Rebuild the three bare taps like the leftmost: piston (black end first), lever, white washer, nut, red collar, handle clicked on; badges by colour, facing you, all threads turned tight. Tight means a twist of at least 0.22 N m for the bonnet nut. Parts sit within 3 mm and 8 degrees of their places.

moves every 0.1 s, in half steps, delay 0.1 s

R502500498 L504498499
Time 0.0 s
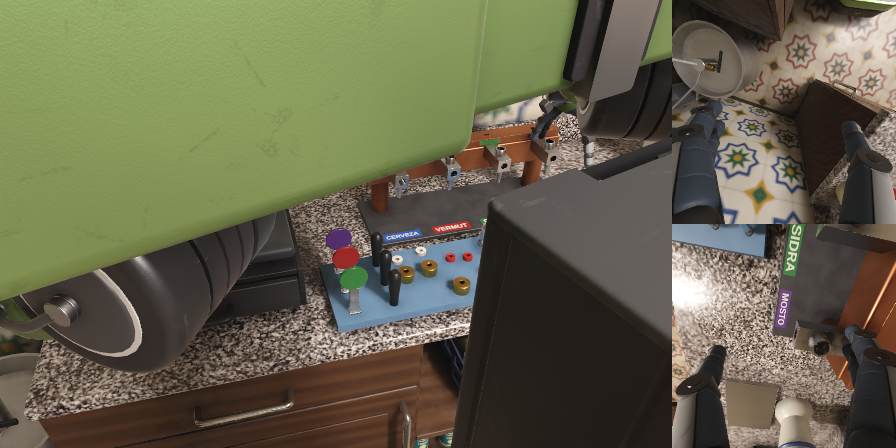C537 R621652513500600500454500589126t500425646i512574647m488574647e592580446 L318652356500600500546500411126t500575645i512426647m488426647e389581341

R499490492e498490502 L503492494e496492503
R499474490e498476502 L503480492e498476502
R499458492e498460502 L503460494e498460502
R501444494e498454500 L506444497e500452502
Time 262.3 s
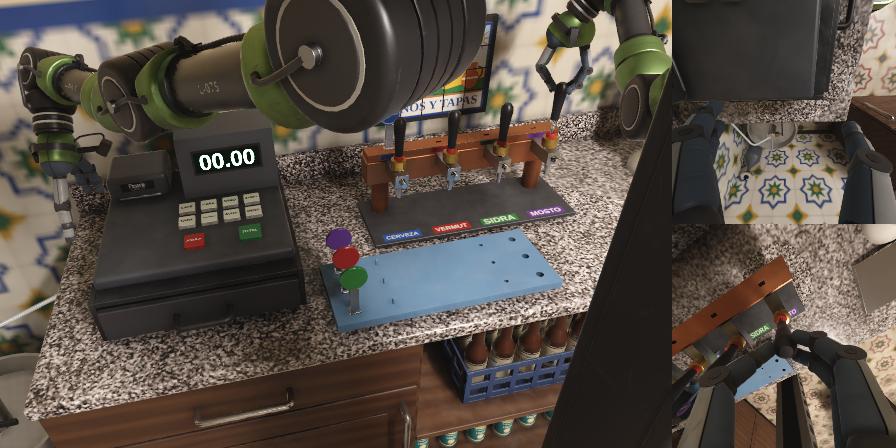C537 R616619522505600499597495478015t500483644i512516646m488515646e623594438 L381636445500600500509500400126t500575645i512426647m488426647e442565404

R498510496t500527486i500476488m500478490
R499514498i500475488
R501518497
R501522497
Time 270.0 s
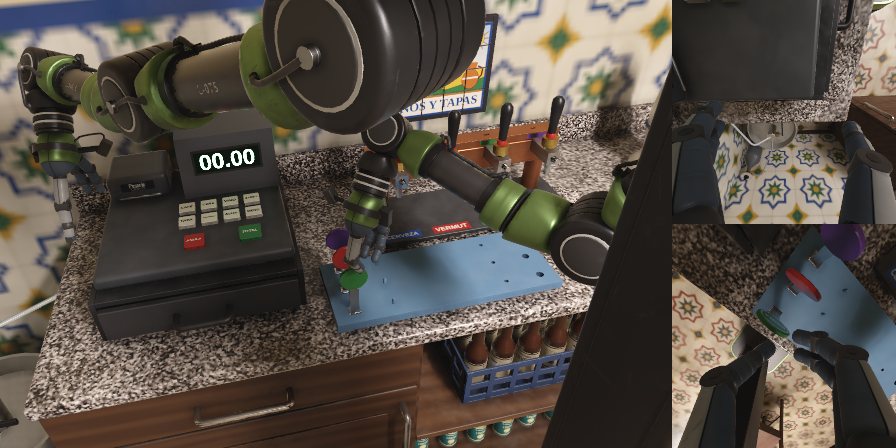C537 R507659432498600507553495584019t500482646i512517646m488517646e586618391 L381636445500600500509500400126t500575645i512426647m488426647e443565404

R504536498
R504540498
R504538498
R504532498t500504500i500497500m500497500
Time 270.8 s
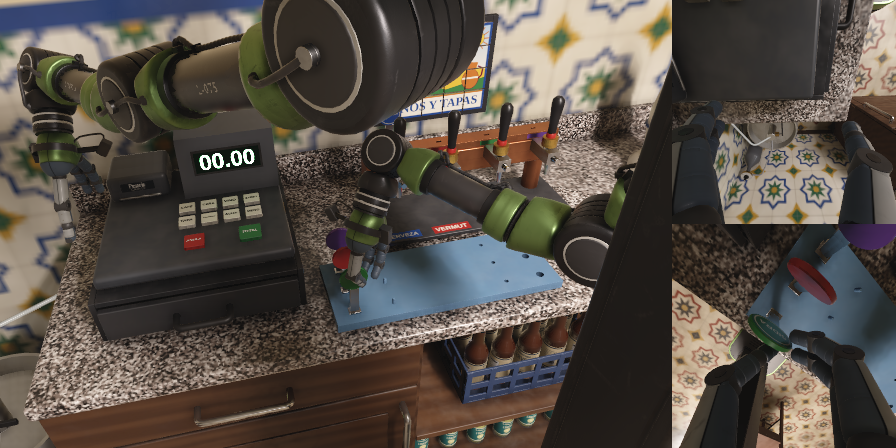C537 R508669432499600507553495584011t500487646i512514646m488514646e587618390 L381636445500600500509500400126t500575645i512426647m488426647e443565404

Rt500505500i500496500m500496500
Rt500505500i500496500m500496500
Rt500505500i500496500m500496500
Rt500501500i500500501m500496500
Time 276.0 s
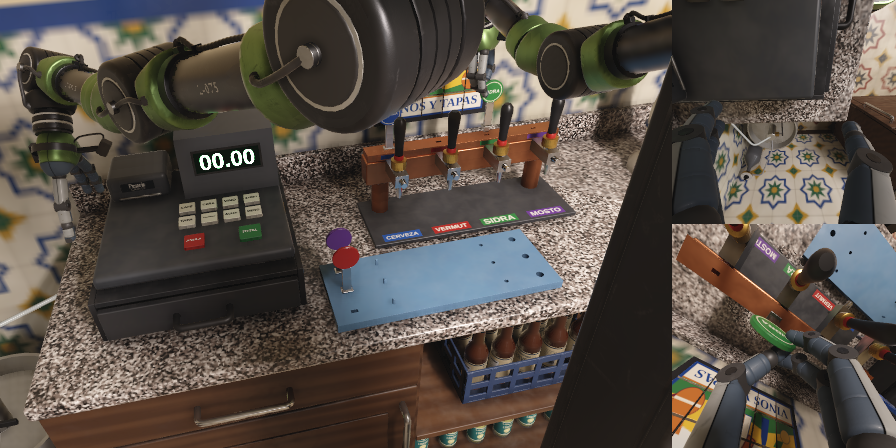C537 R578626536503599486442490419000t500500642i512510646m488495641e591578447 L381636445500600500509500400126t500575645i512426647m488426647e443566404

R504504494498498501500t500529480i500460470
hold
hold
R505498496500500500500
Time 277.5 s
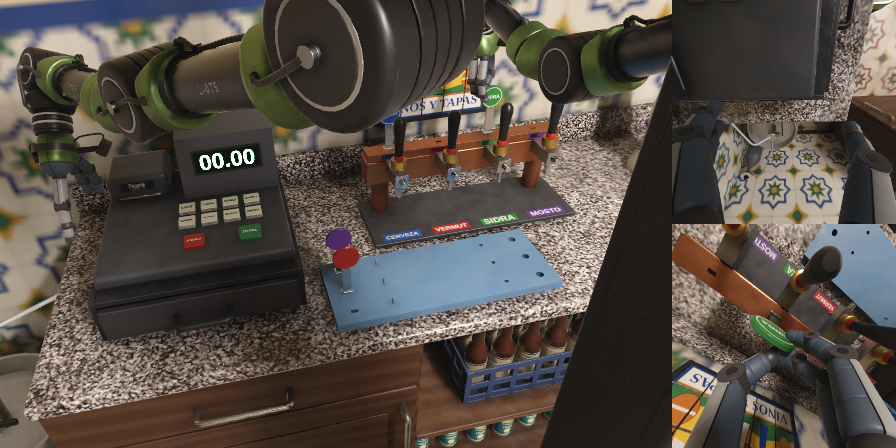C537 R578629536503599486443491419000t500499643i512510646m488495641e592579446 L381636445500600500509500400126t500575645i512426647m488426647e443566404

R503510497t500528480i500459468
R503508497
R503504497
hold
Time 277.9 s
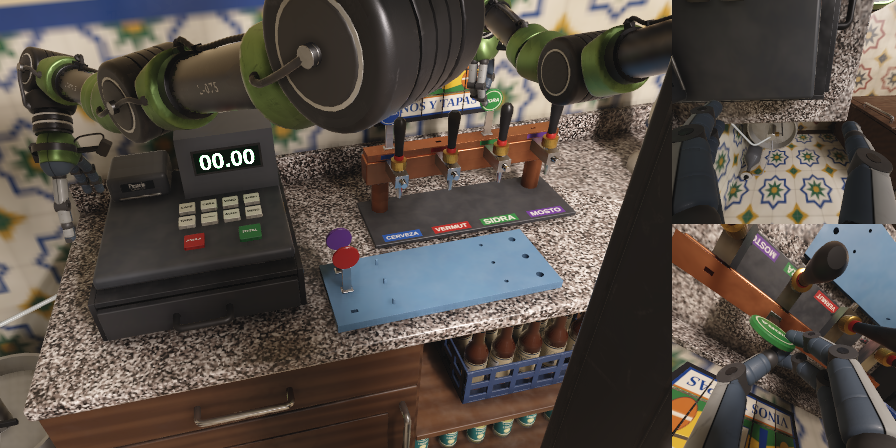C537 R578631536503599486442491419000t500499643i512510646m488495641e592580446 L381636445500600500509500400126t500575645i512426647m488426647e443566404

hold
R503500497501486502500t500515492i500476487m500490494
R503498497501474502500t500500501i500499500m500499500
R503496497500476500500t500498500i500501500m500501500
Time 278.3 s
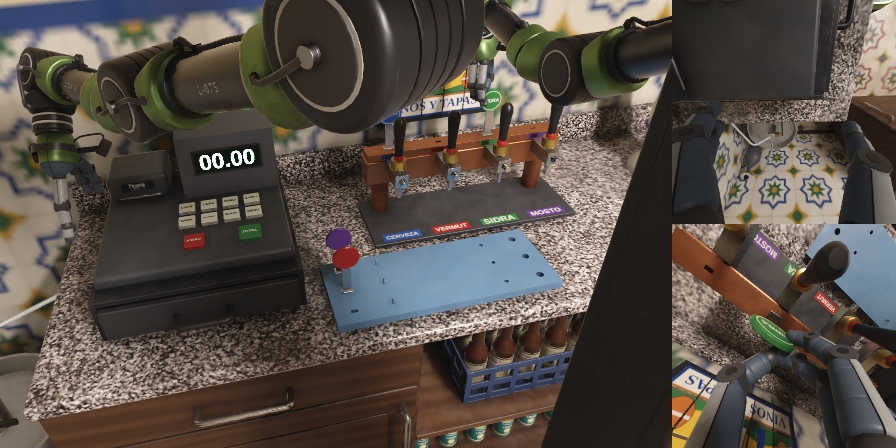C537 R578631536504599486445490417000t500499643i512510646m488496641e592580446 L381636445500600500509500400126t500575645i512426647m488426647e443565404

R503494497t500498499i500502499m500502499
R503482497t500497499i500502499m500503499
R500466496501500502500t500490501i500506500m500511502
R487450495505512511500t500487502i500509500m500516504
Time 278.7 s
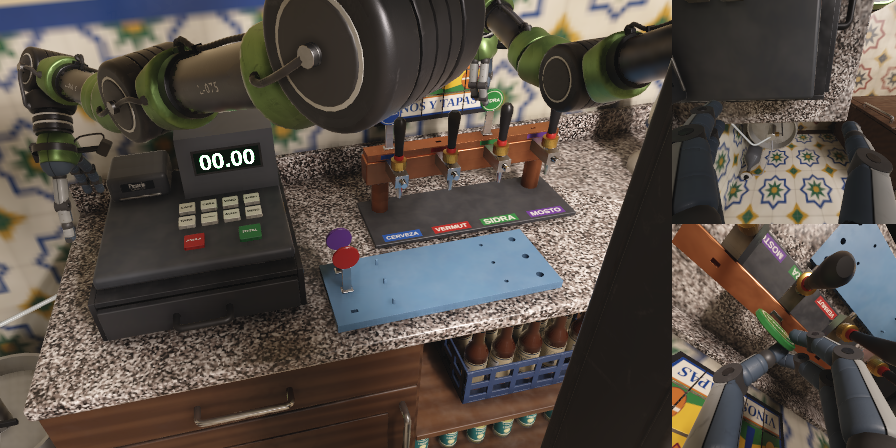C537 R578630535505599486453490412000t500497642i512514647m488497641e592582444 L381636445500600500509500400126t500575645i512426647m488426647e443566404

R469444489507526521500t500486503m500518505
R452444479510542533500t500489503i500502500m500515505
R441448469511554541500i500497500m500508502
R434458452511564547500t500498501
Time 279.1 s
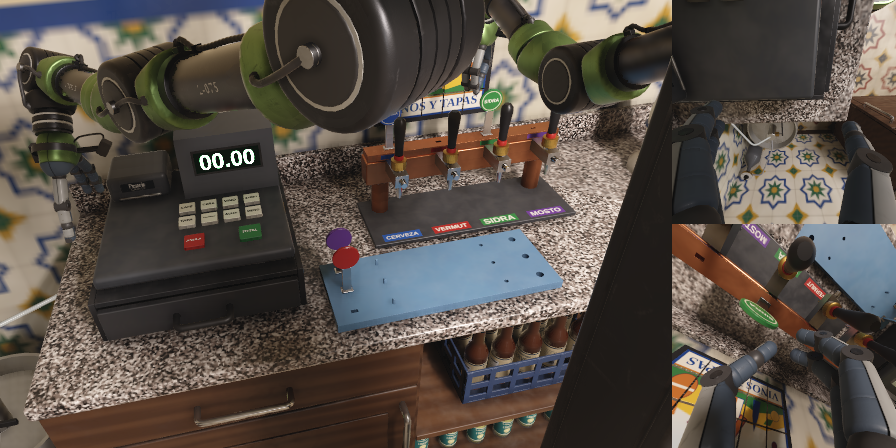C537 R572621534491599491441487420018t500483645i512521647m488515646e592582444 L381636445500600500509500400126t500575645i512426647m488426647e443566404

R430466438510568550500
R429478424508570551500
R428486413508570551500
R429498404507572551500
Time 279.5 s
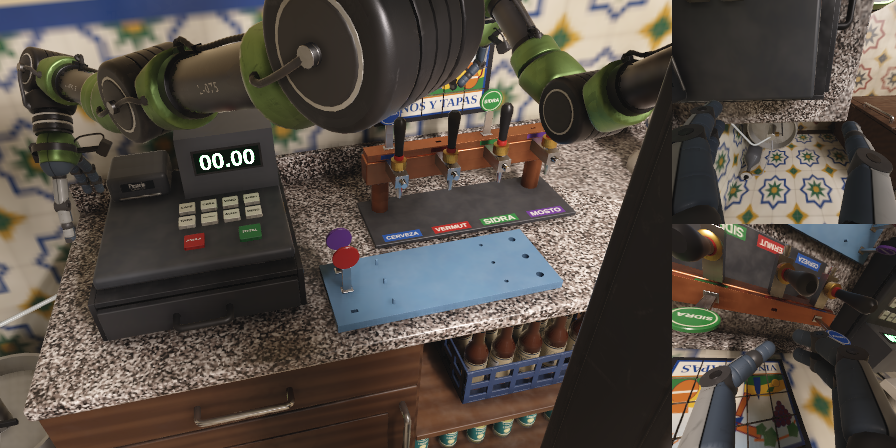C537 R559615525463593507420472446019t500482646i512518647m488517646e592592437 L381636445500600500509500400126t500575645i512426647m488426647e443566404

R428506398505572552500
R429516393502574551500
R430526391501574549500
R432536392499574548500
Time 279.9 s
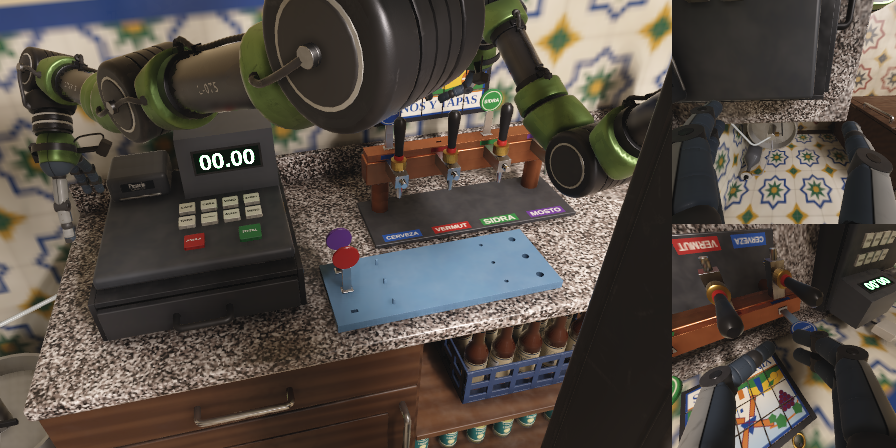C537 R547616509446579530416450480019t500482646i512518647m488517646e592605422 L381636445500600500509500400126t500575645i512426647m488426647e443565404

R434544391496576547500
R435552393491576545500
R436560395487578540500
R436564399481580536500
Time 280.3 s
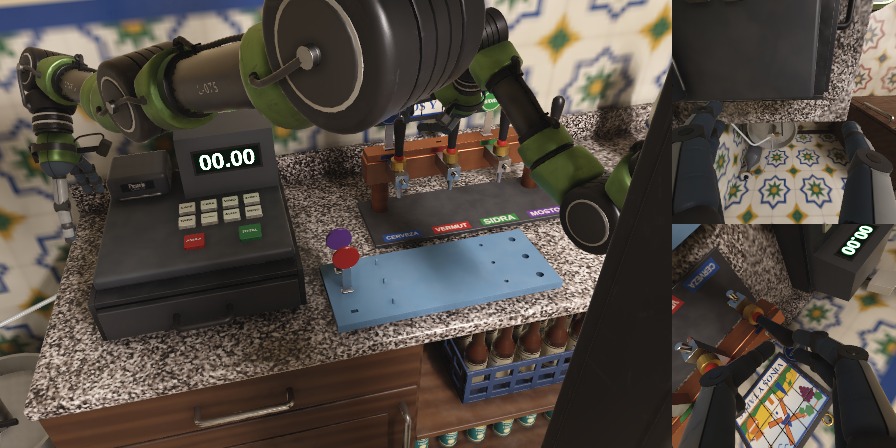C537 R535624492445565552431429515019t500482646i512518647m488517646e594616403 L381636445500600500509500400126t500575645i512426647m488426647e443565404

R435568404475580532500
R437568407471580530500
R438570409467578525500
R439568413463578520500
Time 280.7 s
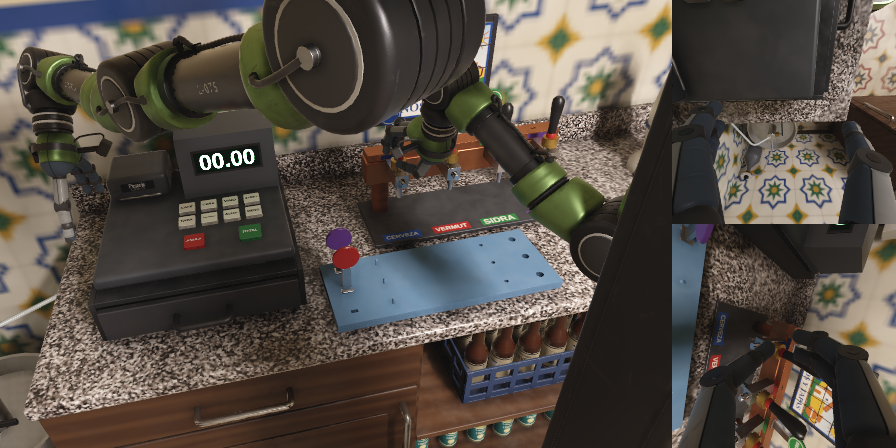C537 R524635476460564566459424550019t500482646i512518647m488517646e594620392 L381636445500600500509500400126t500575645i512426647m488426647e443565404

R443564416459578517500
R444558419455576512500
R448556422451574508500
R452550427447572503500
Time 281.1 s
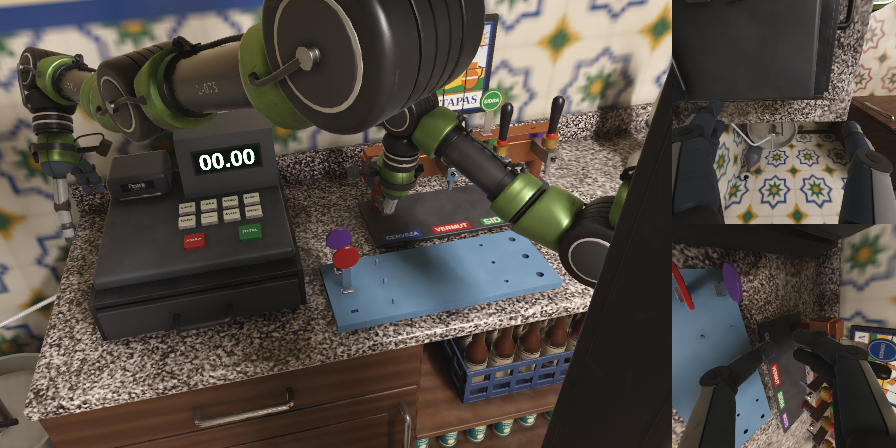C537 R514646463482576562494436577019t500482646i512518647m488517646e589619390 L381636445500600500509500400126t500575645i512426647m488426647e443565404

R458544433443570498500
R463538439441568495500
R469534448442566492500
R473530457447560492500
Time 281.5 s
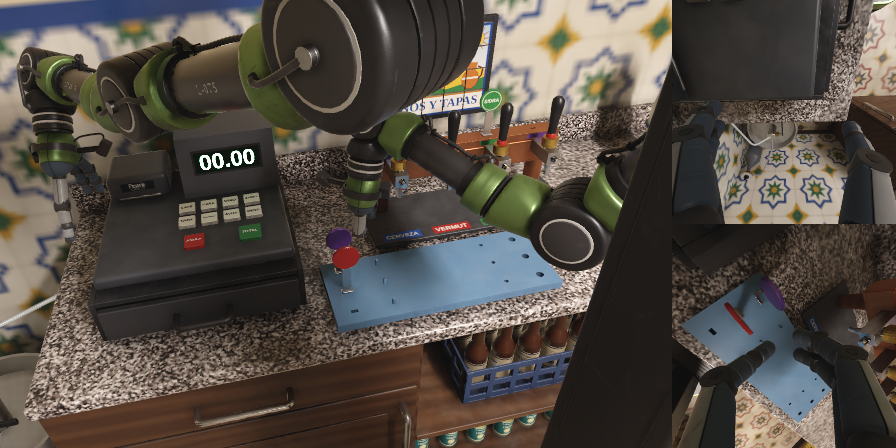C537 R507654452504592538527462588019t500482646i512518647m488517646e579614395 L381636445500600500509500400126t500575645i512426647m488426647e443565404

R480526467453552492500
R489516479467534494500
hold
hold
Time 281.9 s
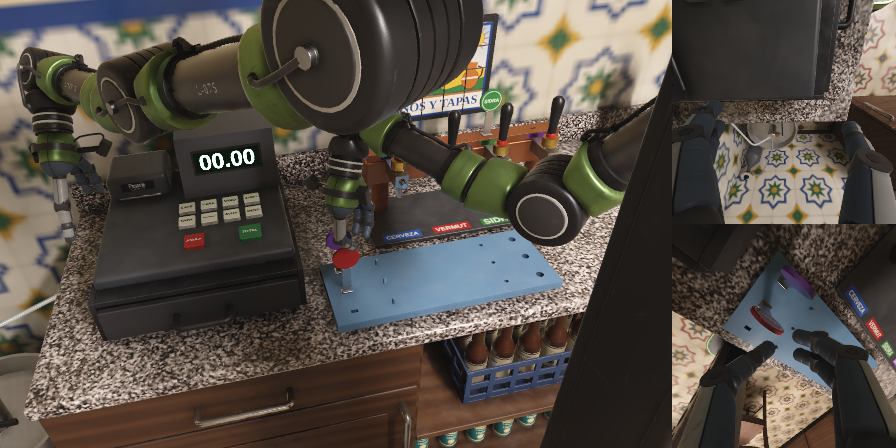C537 R504658446515598512550482585019t500482646i512518647m488517646e573609401 L381636445500600500509500400126t500575645i512426647m488426647e443565404

hold
R503498497
hold
R502506499
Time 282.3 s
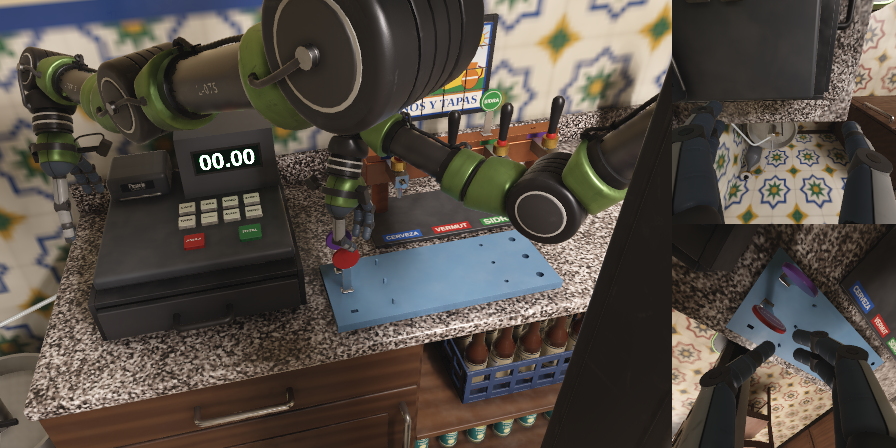C537 R504658446516598510551483584019t500482646i512518647m488517646e572608402 L381636445500600500509500400126t500575645i512426647m488426647e443566404

R502518499
R504530498
R504538498
R504540498
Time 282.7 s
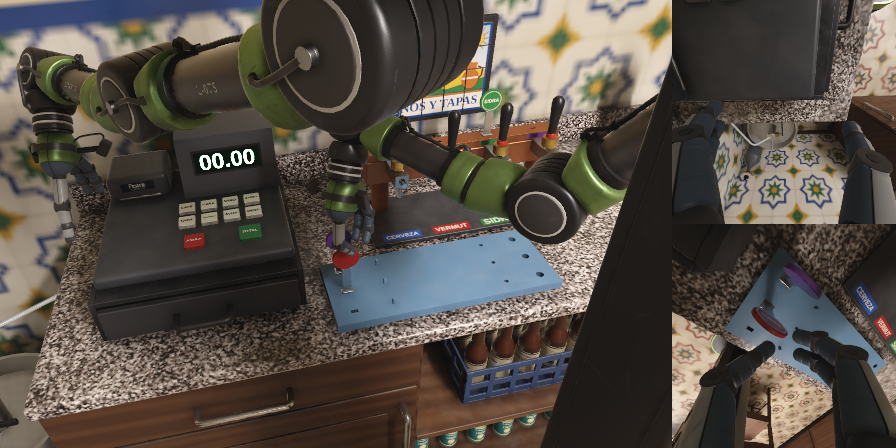C537 R504662446516598510551483584019t500482646i512518647m488517646e572608402 L381636445500600500509500400126t500575645i512426647m488426647e443565404

R504536498
R504528498t500506500i500495500m500496501
hold
R504508498t500506500i500495500m500496500
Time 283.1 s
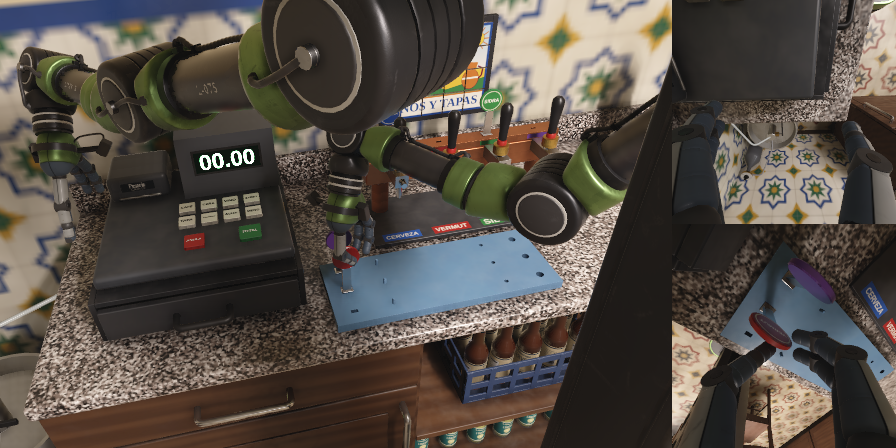C537 R504668446516598510551483584015t500484646i512516647m488516647e573609402 L381636445500600500509500400126t500575645i512426647m488426647e443565404

Rt500506500i500495500m500494500
Rt500506500i500495500m500494500
Rt500506500i500495500
Rt500505500i500495500m500494500
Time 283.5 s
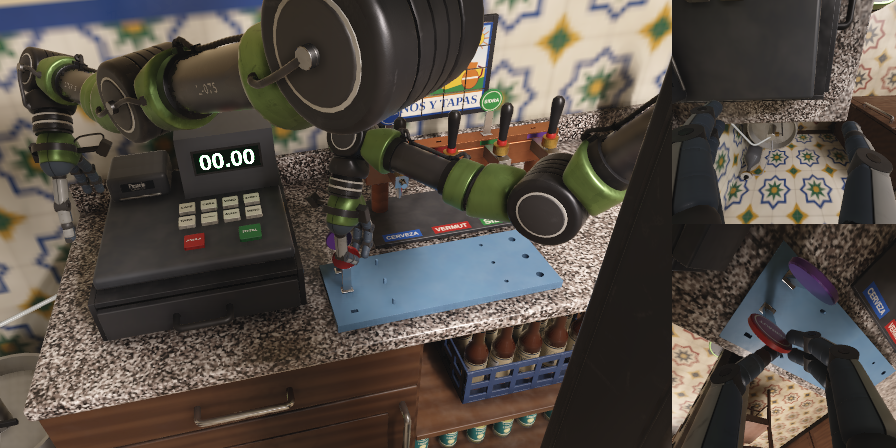C537 R504668446515598510551483584002t500491646i512510647m488510647e573609402 L381636445500600500509500400126t500575645i512426647m488426647e443565404

Rt500508496i500494497m500494497
Rt500523485i500481490m500482490
R501496497t500535472i500469481m500472482
R501494497t500536469i500465477m500471480
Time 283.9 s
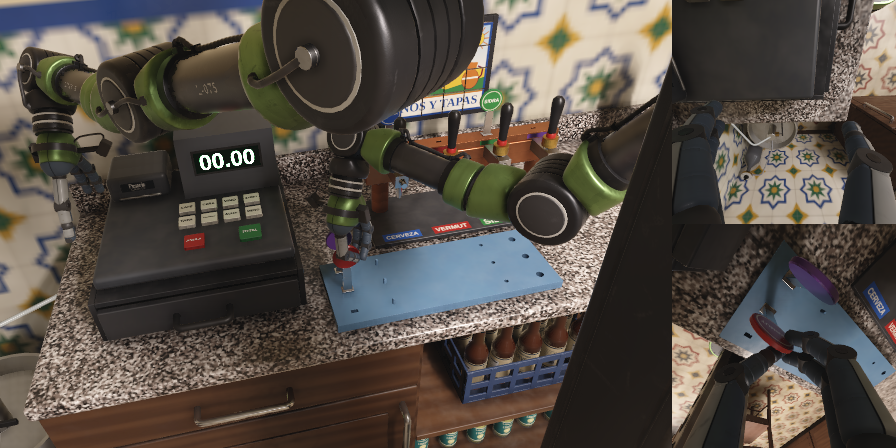C537 R504668446515598510551483584000t500497644i512509646m488502644e573609401 L381636445500600500509500400126t500575645i512426647m488426647e443565404

R501486497t500534472m500474483
R504476498t500532474i500464476m500479485
R503462497t500531475
R506452498503498501500m500482487
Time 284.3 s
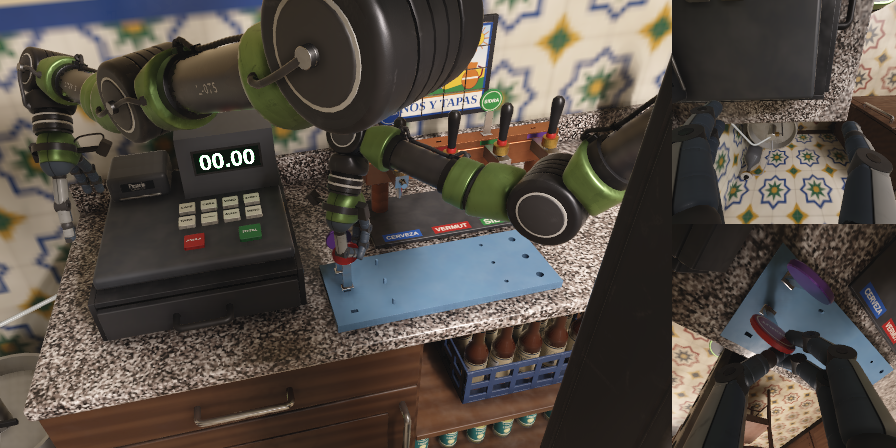C537 R504666446515598511551483584000t500499642i512509646m488495640e573609401 L381636445500600500509500400126t500575645i512426647m488426647e443565404

R517452504516484502500
R531458513530466505500
R551466522546450506500
R565470531553440506500
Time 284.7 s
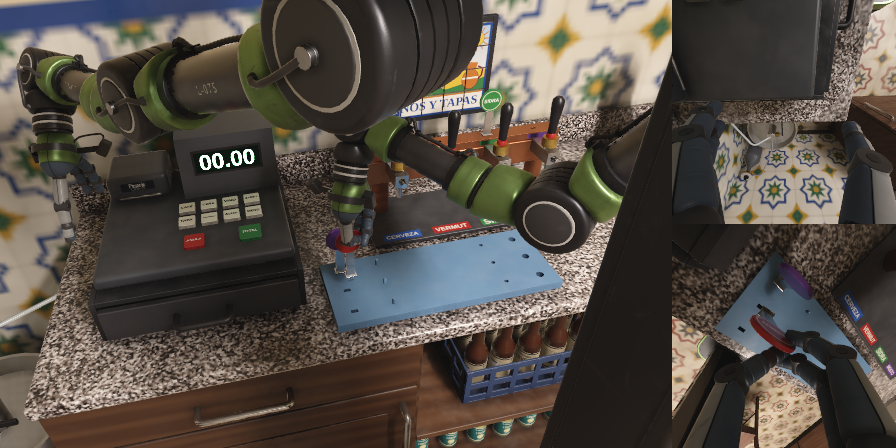C537 R506659448512597522542475587000t500499642i512509646m488495640e575611399 L381636445500600500509500400126t500575645i512426647m488426647e443566404

R579472538556436504500
R589472545555432503500t500531476i500463475
R598470552554430499500
R606466555550426494500
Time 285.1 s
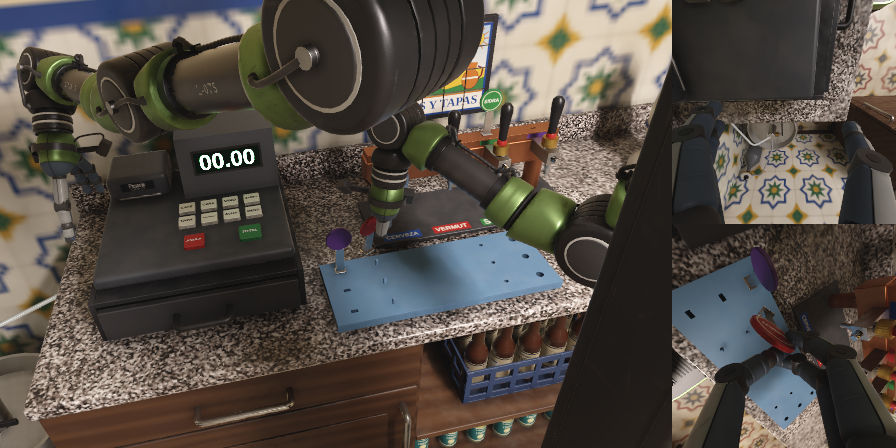C537 R518654456495585552511448585000t500499642i512509646m488495640e587619390 L381636445500600500509500400126t500575645i512426647m488426647e443565404

R612460559545424488500
R617454561541422483500
R620450562536422478500
R621444564532420473500t500530477i500463474
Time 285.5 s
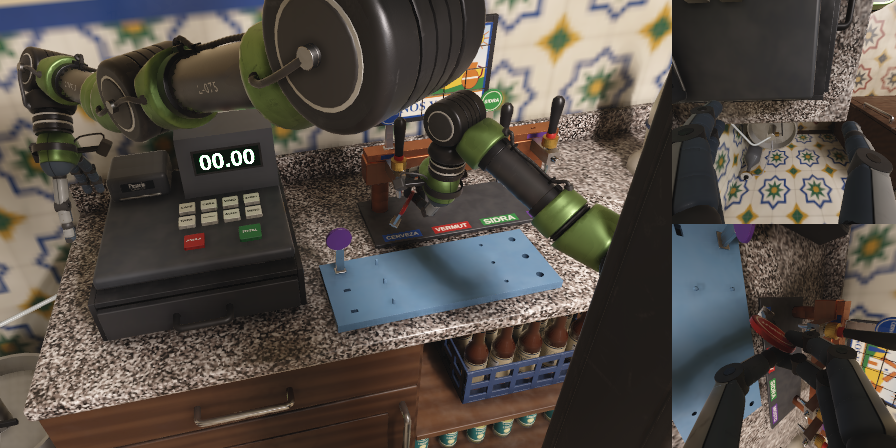C537 R536648466473571565474430566000t500499642i512509646m488495640e601623382 L381636445500600500509500400126t500575645i512426647m488426647e443565404

R620440568526420469500
R617436572523420466500
R613434578519420464500
R607434583515420463500
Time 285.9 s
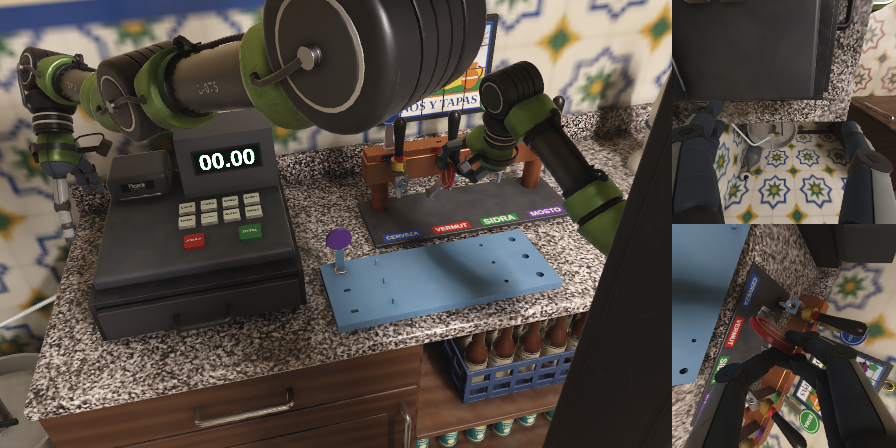C537 R554638478455567559439429535000t500499642i512509646m488495640e607624382 L381636445500600500509500400126t500575645i512426647m488426647e442565404

R597434589510422461500
R584436595504422457500t500530478i500462473
R565438603498422455500
R544442609494422455500
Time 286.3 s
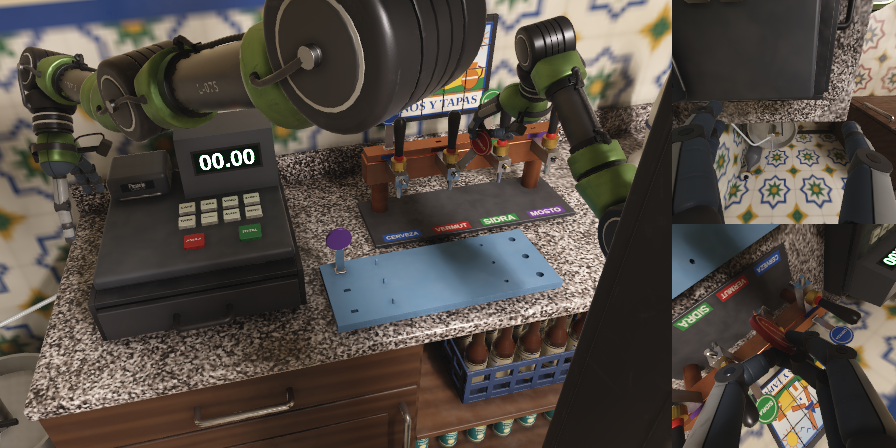C537 R568629490448574543419442503000t500499642i512509646m488495640e606621396 L381636445500600500509500400126t500575645i512426647m488426647e442565404

R516450615489424455500
R491458617487424458500
R462470616485422459500
R440482610484422461500
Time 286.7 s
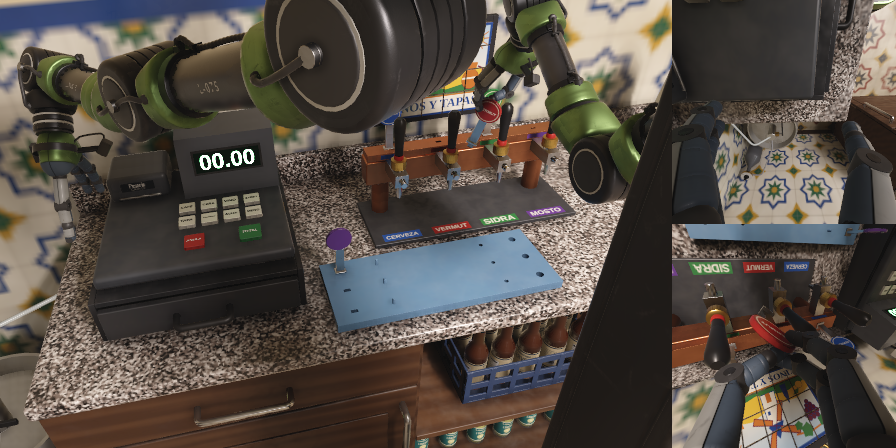C537 R571621511457589513414464463000t500499642i512509646m488495640e601608421 L381636445500600500509500400126t500575645i512426647m488426647e442565404

R420494597485424465500
R407504583487430469500t500529479i500462472
R405510562489438474500
R410512545491448478500
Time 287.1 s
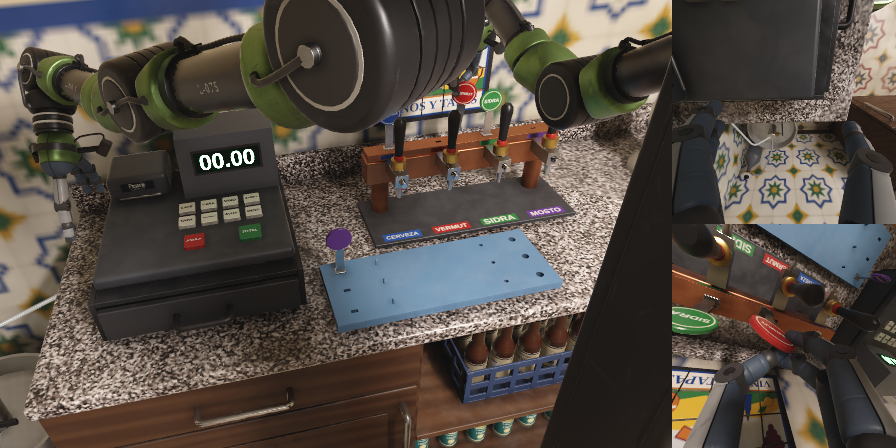C537 R559620528475596489430475433000t500499642i512509646m488495640e591587440 L381636445500600500509500400126t500575645i512426647m488426647e443566404

R434510524494464485500
R462506507497480493500
Ri500461471
hold
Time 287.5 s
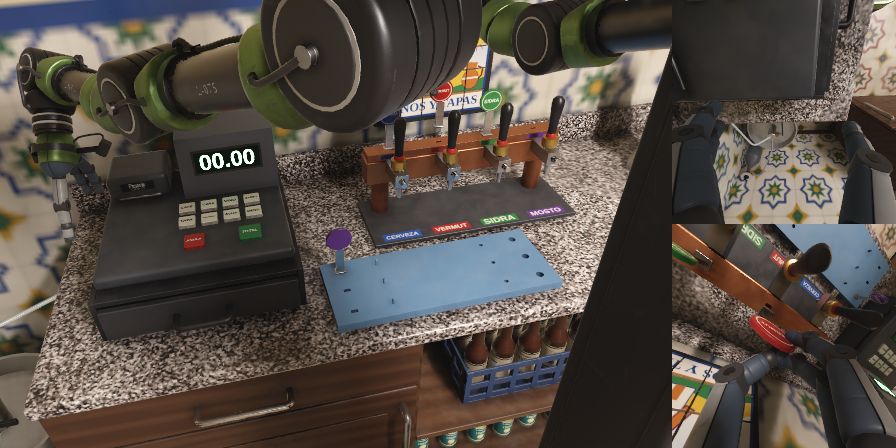C537 R549622532486597481443477421000t500499642i512509646m488495640e581568448 L381636445500600500509500400126t500575645i512426647m488426647e443566404

R503498497
hold
hold
Rt500528480i500461470
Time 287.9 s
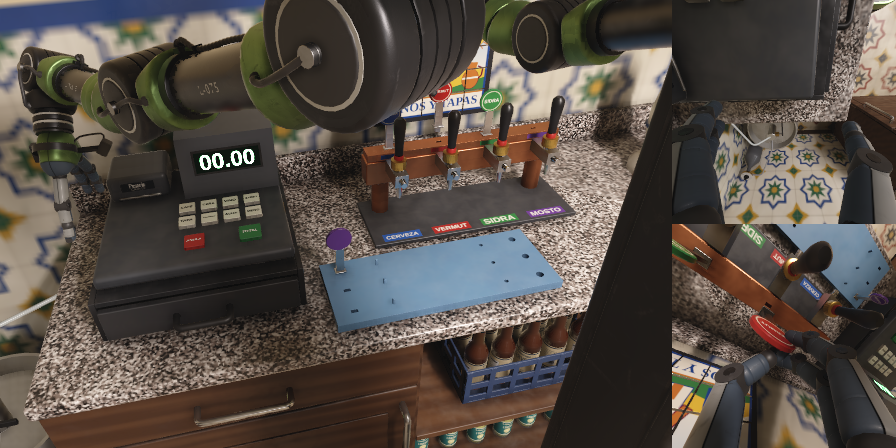C537 R549622532486597482443477421000t500499642i512509646m488494640e581567448 L381636445500600500509500400126t500575645i512426647m488426647e443566404

hold
R504498494
R505498491
hold
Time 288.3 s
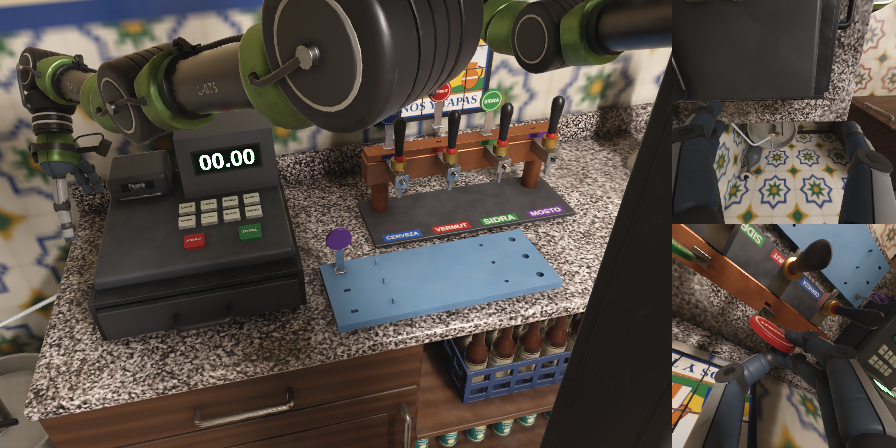C537 R548622532486597482443477421000t500499642i512509646m488494640e581567448 L381636445500600500509500400126t500575645i512426647m488426647e443566404

R506496493
hold
hold
hold
R506506489501496502500t500528481i500460469
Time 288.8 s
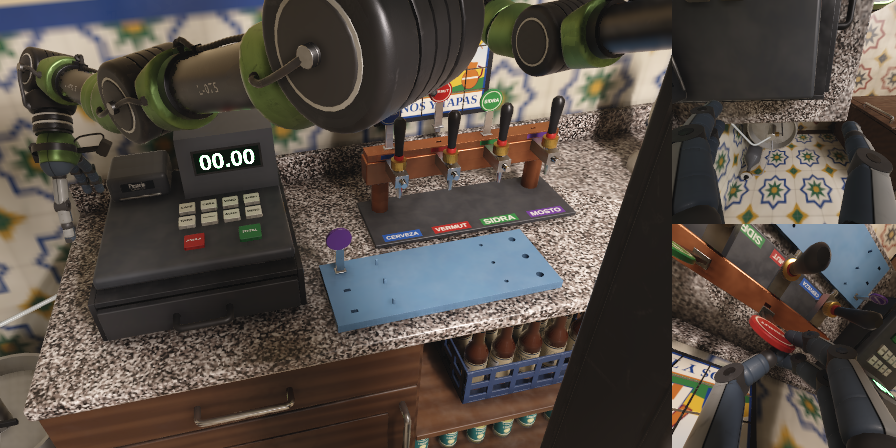C537 R549622532486597482443477421000t500499642i512509646m488494640e581568448 L381636445500600500509500400126t500575645i512426647m488426647e443566404

R507514482503494501500
R508520479503494501500
R507518480
R505512485501496502500
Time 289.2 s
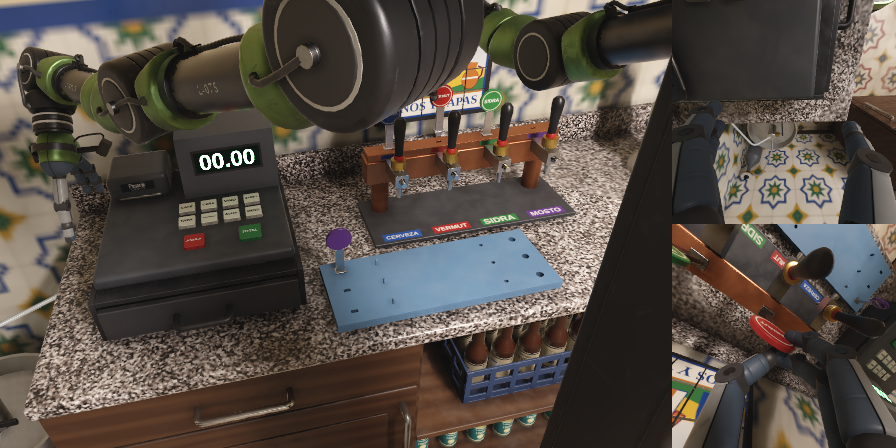C537 R549624530486597482446478419000t500498642i512509646m488494640e582573446 L381636445500600500509500400126t500575645i512426647m488426647e443566404

R504508490
hold
hold
hold
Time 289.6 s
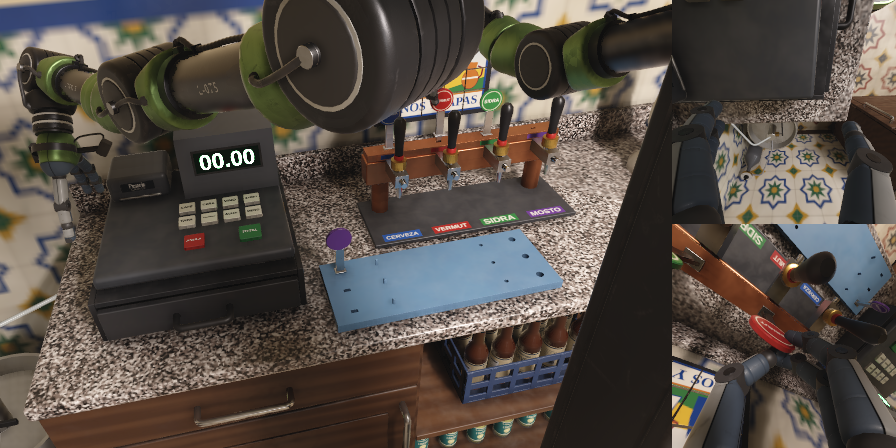C537 R549626529486597482447477418000t500498642i512509646m488494640e582576444 L381636445500600500509500400126t500575645i512426647m488426647e443566404

Rt500528482i500460468
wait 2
R503500497
R503502497501500497500
R503504497
R503506497
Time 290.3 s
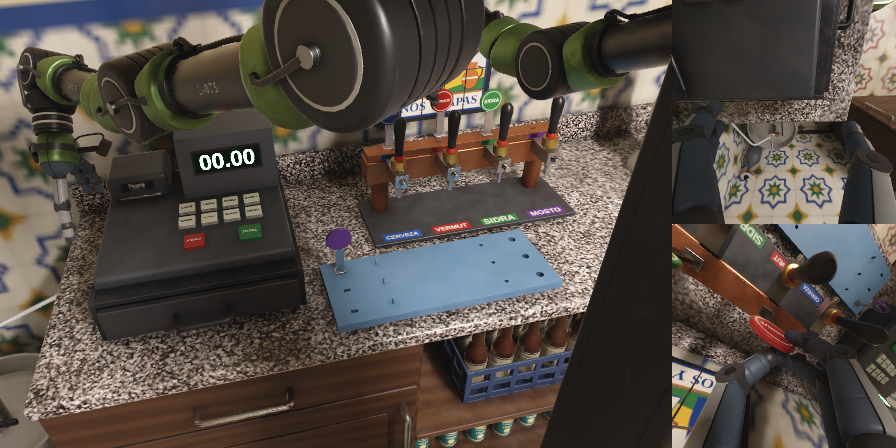C537 R549626529486597482447478418000t500498643i512509646m488494641e582576444 L381636445500600500509500400126t500575645i512426647m488426647e443566404

R503508497
R505510496t500527482i500460467
R505510496
R505510496
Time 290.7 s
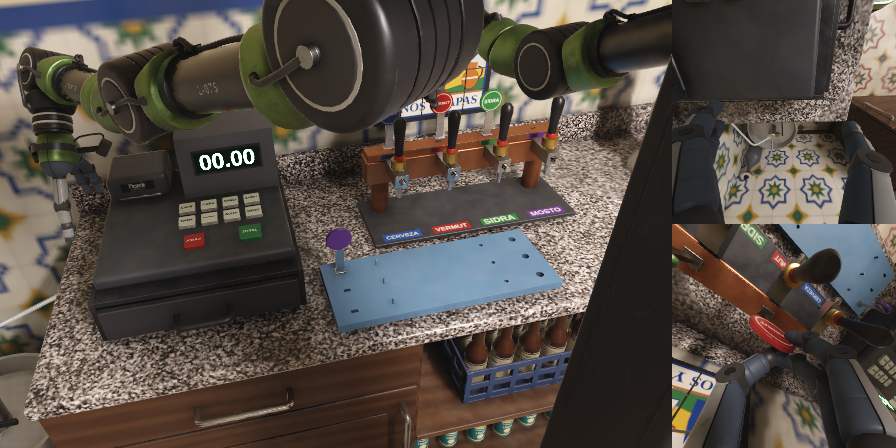C537 R549628529487598483447478418000t500498643i512509646m488494641e582576444 L381636445500600500509500400126t500575645i512426647m488426647e443566404

R505510496
R503510497
hold
R503502497
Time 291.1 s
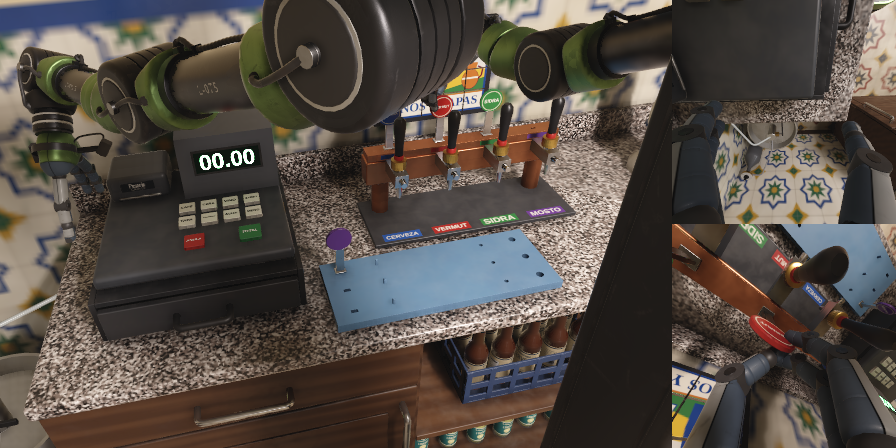C537 R549630529487598483447478418000t500498643i512509646m488494641e582577444 L381636445500600500509500400126t500575645i512426647m488426647e443566404

R505502496
Ri500459466
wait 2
R503500497500488500500t500514492i500476486m500490494
R503500497500476500500t500499500i500499500m500499500
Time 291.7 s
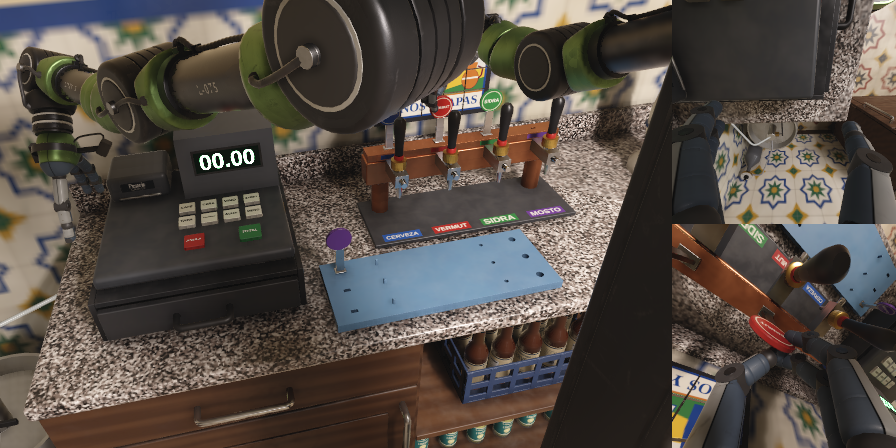C537 R549630529487598483447478418000t500498643i512509646m488494641e582576444 L381636445500600500509500400126t500575645i512426647m488426647e443566404

R503498497500476500500t500499500i500501500m500501500
R503494497t500498500i500502500m500502499
R503480497t500497500i500503499m500503499
R500464496500502500500t500491501i500507499m500511501
